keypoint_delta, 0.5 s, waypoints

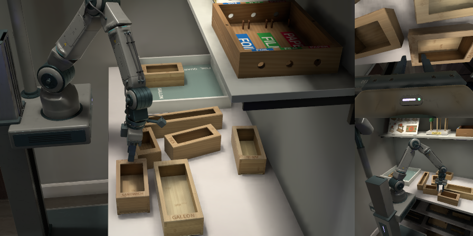R -160 978 1306, -17 99 -2, 11 0 -99, 40. Base. Camera 1081, 0 54 84, 100 0 0

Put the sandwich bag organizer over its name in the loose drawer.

R501536499499500502499501502 B500500500
